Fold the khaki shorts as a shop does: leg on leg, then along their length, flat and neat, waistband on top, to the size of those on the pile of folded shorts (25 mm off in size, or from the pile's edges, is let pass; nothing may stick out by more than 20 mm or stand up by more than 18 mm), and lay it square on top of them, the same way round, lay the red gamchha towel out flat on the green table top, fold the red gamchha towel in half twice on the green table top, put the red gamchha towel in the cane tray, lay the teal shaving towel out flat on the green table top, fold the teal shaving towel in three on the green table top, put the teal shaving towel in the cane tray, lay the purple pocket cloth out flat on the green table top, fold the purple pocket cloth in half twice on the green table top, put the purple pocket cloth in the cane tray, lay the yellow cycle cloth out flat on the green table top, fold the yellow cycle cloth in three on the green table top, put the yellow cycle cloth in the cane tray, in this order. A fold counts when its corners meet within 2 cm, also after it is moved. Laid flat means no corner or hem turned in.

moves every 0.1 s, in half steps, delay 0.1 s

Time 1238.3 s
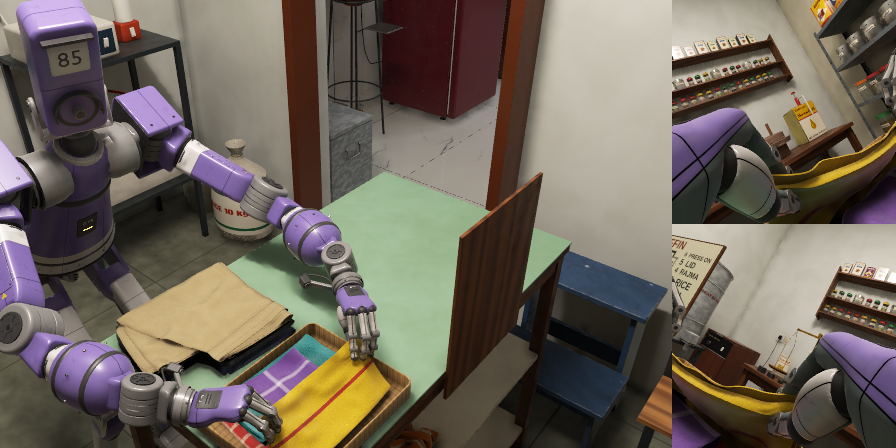C533 R465719435570571501570431481000t516538625i522552626m507553626r488547622e350699473 L502719476508571430473569567000t515464625i522450626m504448626r487453621e451696586

R488512509507500510500 L489510511507500510500
R488512509508500508500 L489512511506500508500
R490512509508500508500 L490514509506500508500
R490514509506500508500 L490514507506502508500e511482509
R490514507507500510500 L492514508508500508500e510480507
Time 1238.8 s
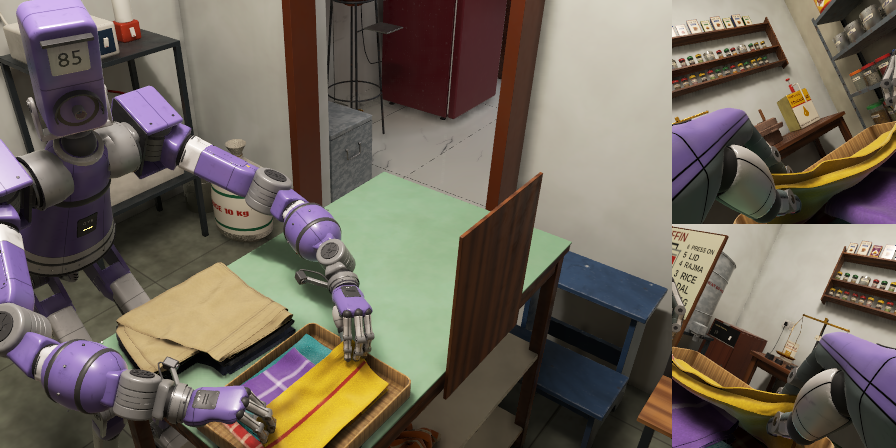C533 R462722437564576506575438477000t516538625i522552626m507553626r488547622e346698470 L499723479502576435468562572000t515464625i522450626m504448626r487453621e454693590

R492516506507500510500 L492514508509500510500e506484508
R492512506506500508500 L492514506507500510500
R494516506506498508500 L494516504506500508500
R496508502 L496508502504500504500
R498504502502500504500 L498504502
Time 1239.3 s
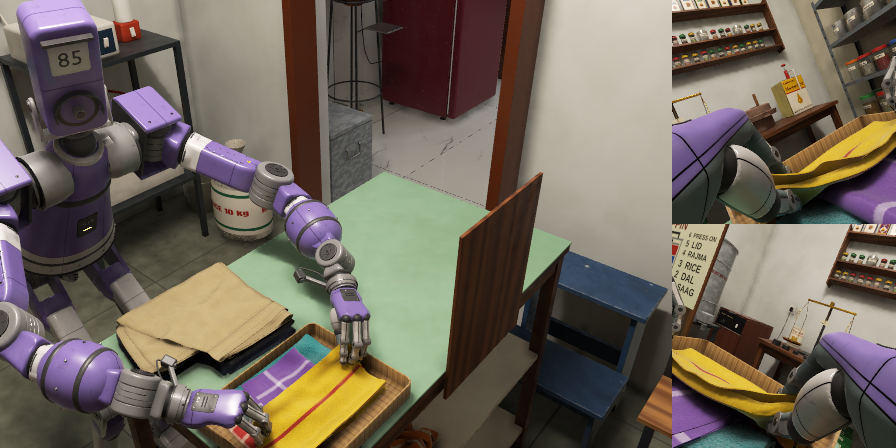C533 R460726439559580511579445474000t516538625i522552626m507553626r488547622e345696469 L497726481497580440464555575000t515464625i522450626m504448626r487453621e455690591

hold
hold
hold
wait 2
R502500500t504538480 L500498498502500502500t504462480i497523488
R502498500502500500500t502527487i498487493m498493495r499505500 L502498498t503472487i498514493m500506495r500495501
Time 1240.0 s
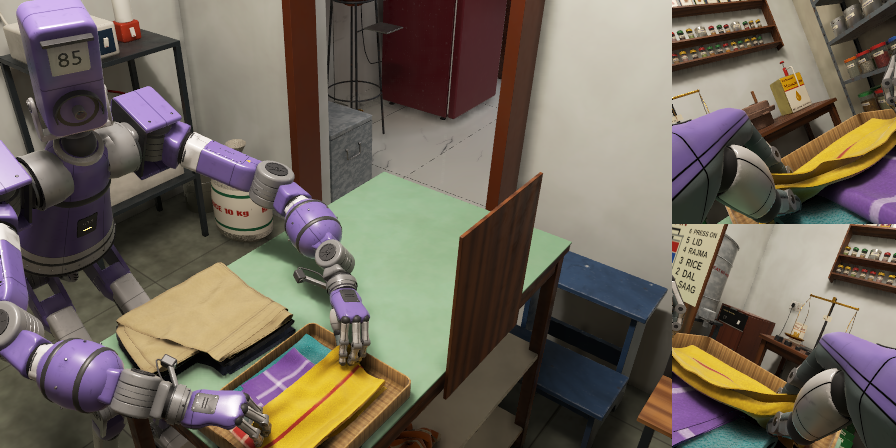C533 R460727439558581511580446473000t516538625i522552626m507553626r488547622e345696469 L497727481496580441464554576000t515464625i522449626m504448626r487453621e455690591

R502496500t500506496i499506500m497506498r500513501 L502496498t501494496i499497499m499493499r499486501
R502496498502500502500t499489499i500510499m498515500r500520500 L502498500500500502500t500510499i499485500m500486499r499482500
Rt500486500i501515500m499514500r500518501 L502496500t499513500i499482500m500487500r501487500
R502498498t500484501i501514500m499512501r500510499 L502498500502500502500t499515501i499484500m500488500r501491499
R500498498502500502500t500493500i500508500m500504500r500504499 L500496498t500507500i500493499m500494500r501495500
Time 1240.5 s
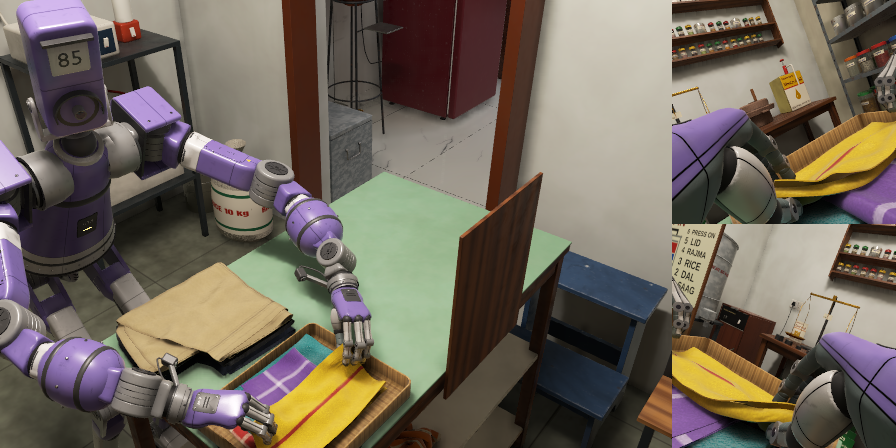C533 R460726439557581512580447473025t515527624i521567625m504568625r487568622e346695469 L497726481495581441463553576026t515473624i521432626m504434625r488435622e455689590

R500496498t500498500i500502500 L500496498502500502500t500501500i500499500m500498500
R500498500m500499500
R502498500500500502500i500499500 L502498500
Li500501500
hold
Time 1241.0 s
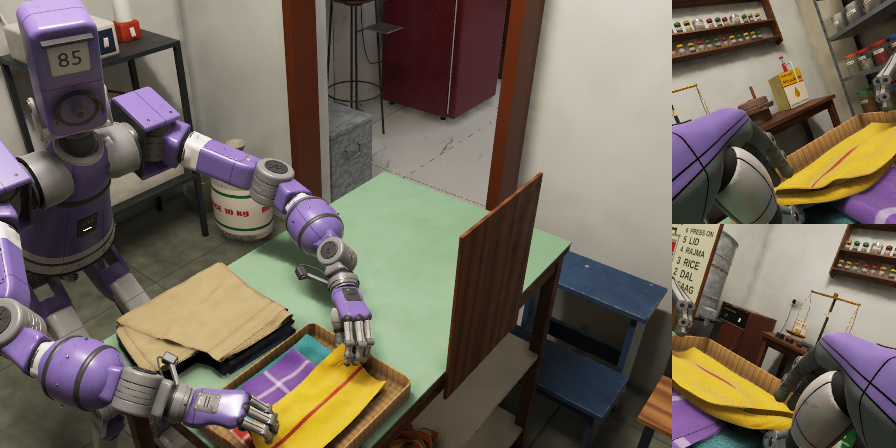C533 R460725439556582513581449472029t515525624i521569625m504568625r487569621e347694469 L497725480494581442463552577028t515475624i521431626m504432625r488432622e455688590

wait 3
L498500500
hold
hold
L500500502
hold
hold
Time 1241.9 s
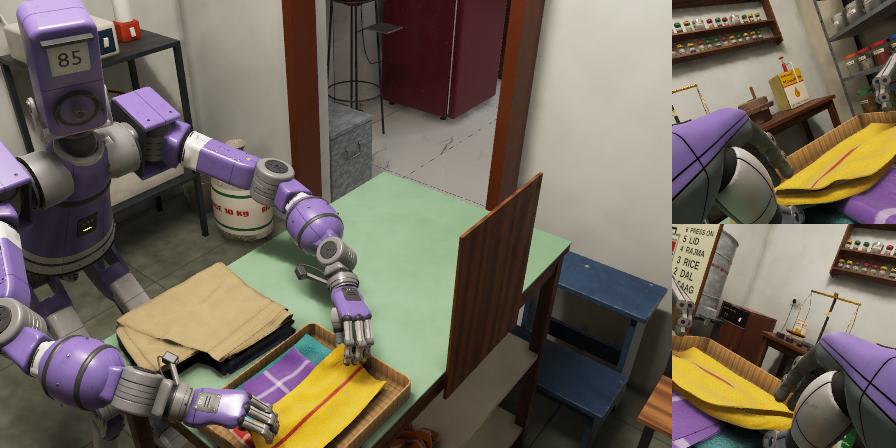C533 R460725439556582513581449472029t515525624i521569625m504568625r487569621e347694469 L497725481494581442463552577028t515475624i521432626m504432625r488432622e455688590

R494498502 L496498504502500502500
R488496505502500502500 L492496508
R481494509 L489492517
R477490513502500502500 L485492521502500502500
R475490512502500502500 L485488525502500504500
